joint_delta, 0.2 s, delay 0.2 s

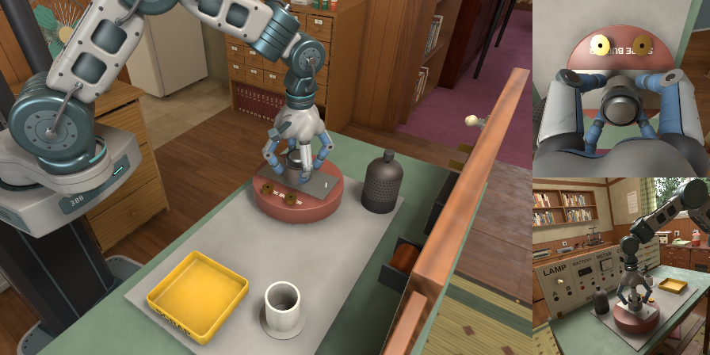R joints 3 -49 37 91 0 51 -81, 524 308 98, 0 0 -100, -61 79 0, 69, tips 0 -45 157, 44 0 156, 0 44 156, -44 0 156. Torso joints 591. Camera 767 -296 584, -37 69 -63, 89 46 -3

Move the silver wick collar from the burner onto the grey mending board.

R500500499500500501500478t500516497i476500494m500476494r524500494
